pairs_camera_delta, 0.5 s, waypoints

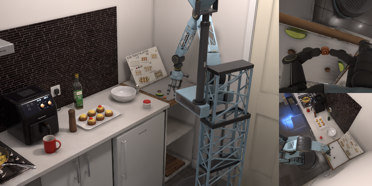R 316 -31 3169, 0 90 43, -49 37 -79, 25, tips 0 -26 158, 30 109 169, 0 22 160, -30 109 169. Camera 1354, 0 -91 -42

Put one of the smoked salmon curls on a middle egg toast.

position x=-90 y=-31 z=-86 rotation rx=-0.2 ry=-3.2 rz=-1.4 grip=-15 thumb thumb_x=+0 thumb_y=+2 thumb_z=-1 index index_x=+0 index_y=-2 index_z=+1 middle middle_x=+0 middle_y=-3 middle_z=-1 ring ring_x=+0 ring_y=+0 ring_z=+0
